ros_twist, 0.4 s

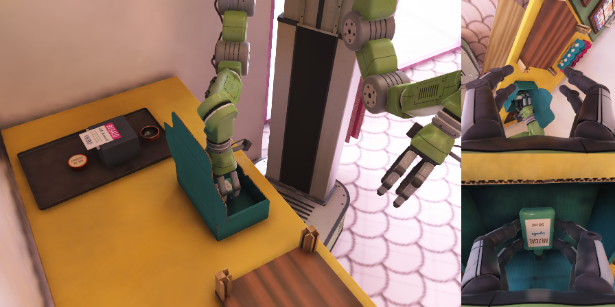R 481 -2 39, 5 4 -100, 46 88 6, 46, tips 18 -31 146, 18 31 146, -18 31 146, -18 -31 146. L 449 397 251, 52 -29 -81, 85 8 52, 80, tips 18 48 147, 18 -47 147, -18 -47 147, -18 47 147. Base. Camera 1124 437 922, -61 -39 -69, -53 85 0

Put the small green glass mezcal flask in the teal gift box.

right_twist: {linear: {x: -0.001, y: 0.000, z: -0.035}, angular: {x: 0.00, y: 0.00, z: 0.00}}
right_gripper: {position: 0.047}
right_thumb: {thumb_x: 0.000, thumb_y: -0.045, thumb_z: 0.012}
right_index: {index_x: 0.000, index_y: 0.063, index_z: 0.018}
right_middle: {middle_x: 0.000, middle_y: 0.064, middle_z: 0.019}
right_ring: {ring_x: 0.000, ring_y: -0.065, ring_z: 0.019}
left_twist: {linear: {x: 0.000, y: 0.000, z: 0.000}, angular: {x: 0.00, y: 0.00, z: 0.00}}
left_gripper: {position: 0.080}
left_thumb: {thumb_x: 0.000, thumb_y: 0.000, thumb_z: 0.000}
left_index: {index_x: 0.000, index_y: 0.000, index_z: 0.000}
left_middle: {middle_x: 0.000, middle_y: 0.000, middle_z: 0.000}
left_ring: {ring_x: 0.000, ring_y: 0.000, ring_z: 0.000}
cmd_vel: {linear: {x: 0.000, y: 0.000}, angular: {z: 0.000}}
